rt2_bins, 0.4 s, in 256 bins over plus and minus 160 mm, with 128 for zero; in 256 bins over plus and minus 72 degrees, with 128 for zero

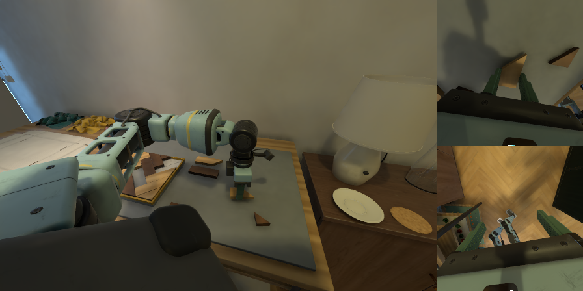R 287 -401 148, 1 -1 -100, -57 -82 0, 110. L 441 337 38, 0 0 -100, -59 -81 0, 38. Base. Head 55 32. Camera 174 74 447, 49 69 -53, 82 -57 0

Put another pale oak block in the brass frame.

0 128 128 128 128 128 128 0 118 153 153 128 128 135 190 128 128 128 128 128
